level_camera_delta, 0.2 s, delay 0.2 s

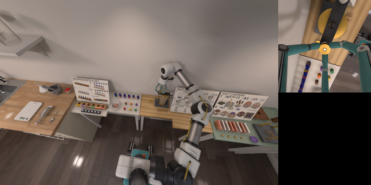R 209 770 543, 0 100 0, -32 0 -95, 21, tips 0 -18 197, 15 8 198, -13 9 198. Base. Camera 1874, 0 82 57, 100 0 0

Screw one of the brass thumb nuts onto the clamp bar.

R500500501501623500485t501514496i473487488m523489491 B500500500
